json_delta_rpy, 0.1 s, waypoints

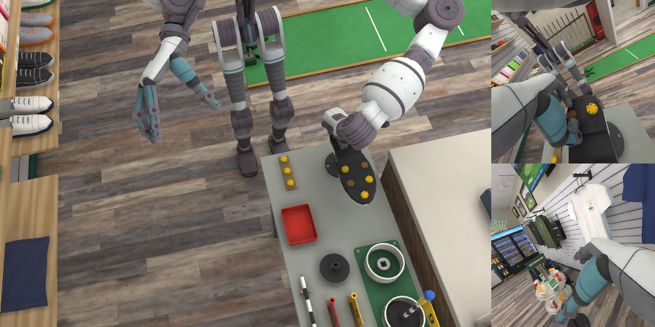R 700 -286 1489, 80 22 -56, 36 -92 17, 119, tips 21 -14 152, 30 130 154, 6 130 155. L 517 152 930, -3 -1 -100, 98 17 -3, 16, tips 24 -32 133, 26 -83 135, 8 -55 93. Base. Camera 1260 -233 2255, -48 5 -88, 25 97 -8

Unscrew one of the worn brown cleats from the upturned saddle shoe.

{"right": {"position": {"x": -0.7, "y": 0.1, "z": 1.6}, "rotation": {"roll": 0.0, "pitch": -0.1, "yaw": 0.0}, "thumb": {"thumb_x": -0.1, "thumb_y": 0.1, "thumb_z": 0.0}}, "left": {"position": {"x": 0.3, "y": -0.9, "z": 1.7}, "rotation": {"roll": 0.2, "pitch": 0.2, "yaw": 0.8}, "grip": 0.05, "thumb": {"thumb_x": 1.0, "thumb_y": -9.0, "thumb_z": -3.0}, "index": {"index_x": 1.0, "index_y": 9.0, "index_z": -4.0}, "middle": {"middle_x": 0.0, "middle_y": 0.0, "middle_z": -2.0}}, "base": {"forward": -0.4, "left": 0.4, "turn_left": 0.0}}
